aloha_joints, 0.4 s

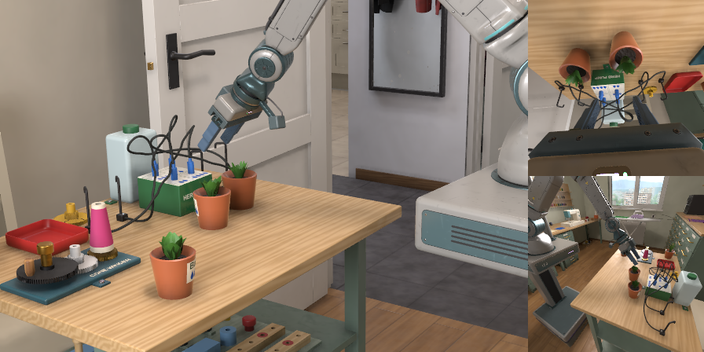R joints -31 38 -17 108 -6 -3 21, 668 165 169, 64 6 -77, -10 99 -1, 60. Torso joints 552. Base. Camera -555 1350 589, 65 -70 -28, -74 -67 -3
[-0.548, 0.660, -0.301, 1.886, -0.103, -0.057, 0.372, 0.55, 0.552, 0.000, 0.000, 0.000]

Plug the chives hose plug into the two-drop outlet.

done
